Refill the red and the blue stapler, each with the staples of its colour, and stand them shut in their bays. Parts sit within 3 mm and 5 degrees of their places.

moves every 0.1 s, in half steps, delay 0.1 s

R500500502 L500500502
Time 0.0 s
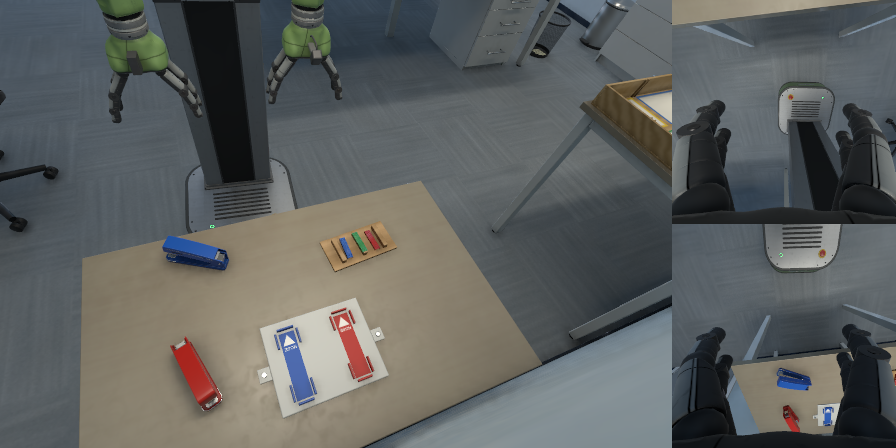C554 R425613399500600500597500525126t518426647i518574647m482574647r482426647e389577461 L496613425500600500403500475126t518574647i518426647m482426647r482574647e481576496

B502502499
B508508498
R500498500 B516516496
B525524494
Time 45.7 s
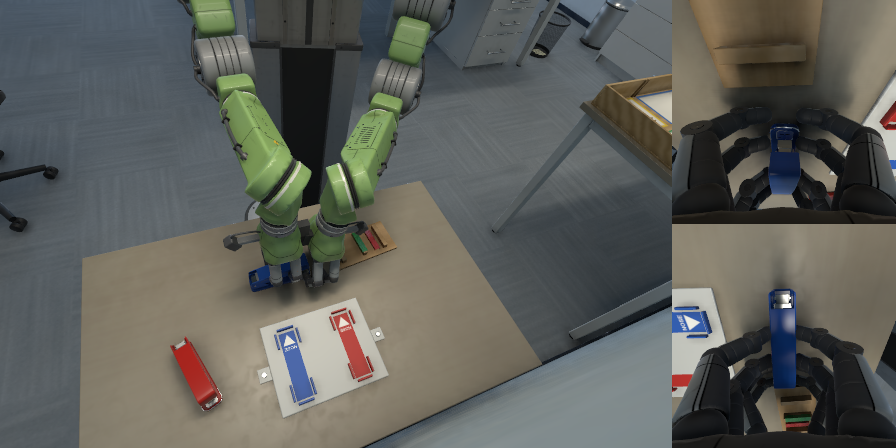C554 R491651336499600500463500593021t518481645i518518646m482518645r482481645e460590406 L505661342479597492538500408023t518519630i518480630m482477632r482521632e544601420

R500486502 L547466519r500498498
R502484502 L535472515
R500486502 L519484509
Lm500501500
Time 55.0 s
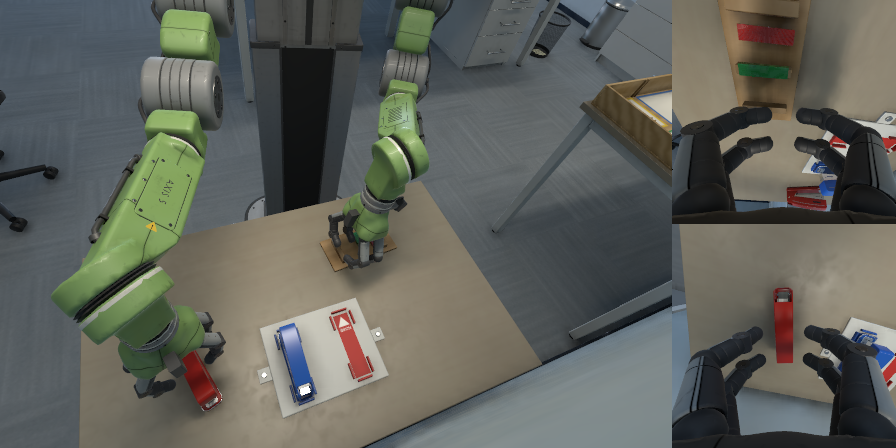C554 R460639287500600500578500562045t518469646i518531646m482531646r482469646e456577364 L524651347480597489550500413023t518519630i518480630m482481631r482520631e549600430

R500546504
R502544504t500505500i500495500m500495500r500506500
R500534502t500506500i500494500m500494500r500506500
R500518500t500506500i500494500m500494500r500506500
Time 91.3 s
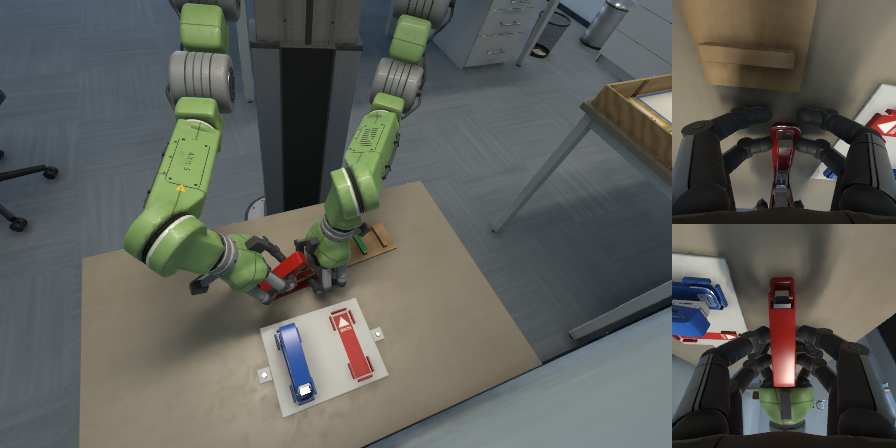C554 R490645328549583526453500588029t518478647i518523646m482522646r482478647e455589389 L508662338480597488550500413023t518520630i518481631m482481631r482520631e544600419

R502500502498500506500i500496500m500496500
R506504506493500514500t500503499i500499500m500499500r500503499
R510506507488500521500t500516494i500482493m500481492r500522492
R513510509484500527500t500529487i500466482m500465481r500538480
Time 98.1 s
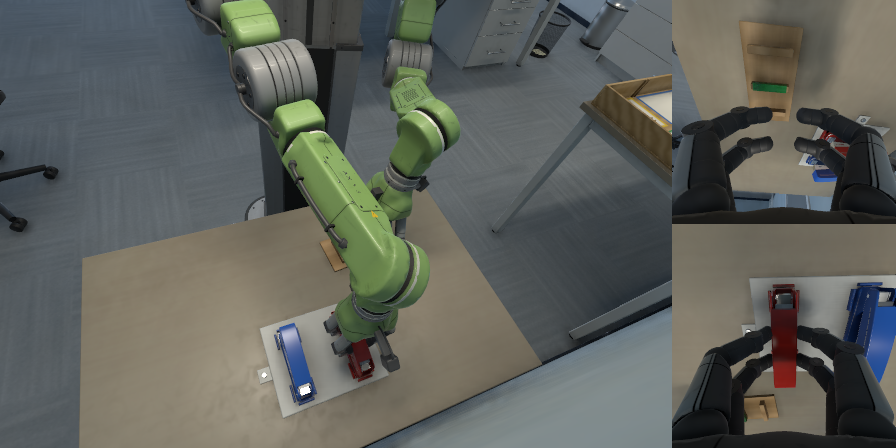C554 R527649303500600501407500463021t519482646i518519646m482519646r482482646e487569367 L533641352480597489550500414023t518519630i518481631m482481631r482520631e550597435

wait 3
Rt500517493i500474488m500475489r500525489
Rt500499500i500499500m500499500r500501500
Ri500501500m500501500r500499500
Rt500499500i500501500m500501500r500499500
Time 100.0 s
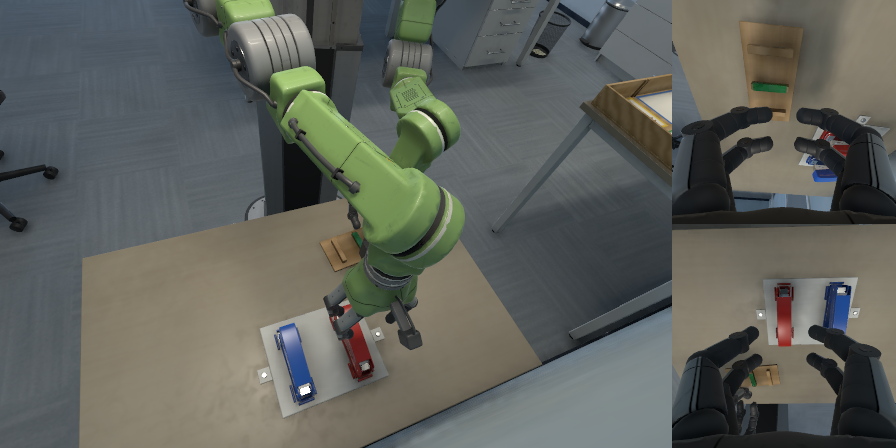C554 R527624303500600501407501463054t519465647i518535646m482535646r482465647e486562369 L533641352480597489550500414023t518519630i518481631m482481631r482520631e550597435

hold
hold
hold
hold
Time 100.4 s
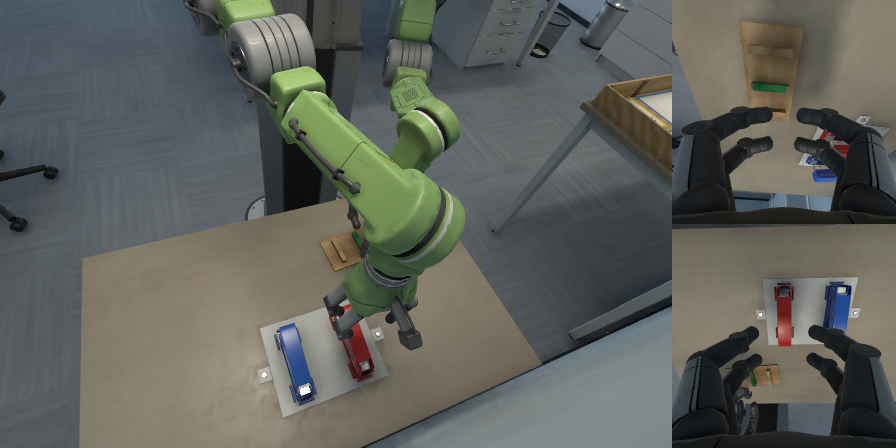C554 R527624303500600501407500463054t519465647i518535646m482535646r482465647e486562368 L533641352480597489550500414023t518519630i518481631m482481631r482520631e550597435

hold
hold
hold
hold
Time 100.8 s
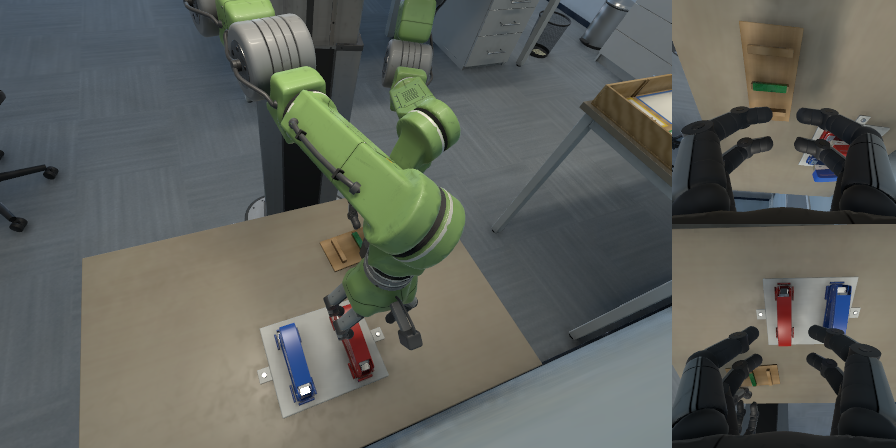C554 R527624303500600501407500463054t519465647i518535646m482535646r482465647e486562368 L533641352480597489550500414023t518519630i518481631m482481631r482520631e550597435

done
